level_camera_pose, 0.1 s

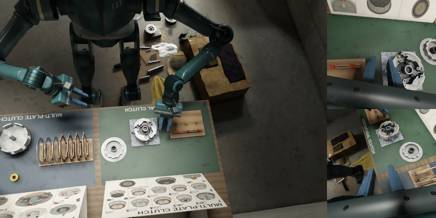R -187 1011 430, 66 75 -1, -1 -1 -100, 29. L 146 1124 366, -8 76 -64, -99 -1 12, 24. Base. Camera 2036, 12 92 37, 99 -13 0
R453753357566575499499499400029 L537781342492576436401499512024 B500500500

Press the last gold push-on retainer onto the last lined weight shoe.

L547781347495576436400499507024
